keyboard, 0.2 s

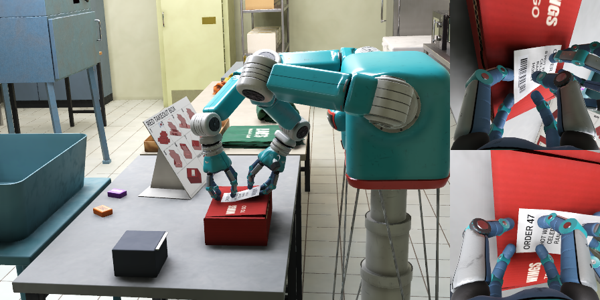R -28 615 1681, 21 98 0, 67 -15 -73, 46, tips 0 -28 123, 31 0 123, 0 32 123, -29 0 122. L 63 600 1679, -54 84 3, -63 -38 -68, 36, tips 0 22 123, 27 0 122, 0 -28 123, -21 0 123. Base. Camera 714, -1 28 96, 100 4 0

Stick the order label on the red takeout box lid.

R> z9 thumb 0 -1 0 L> d16 r4 s1 l5 x6 index -1 0 0 middle 0 2 0
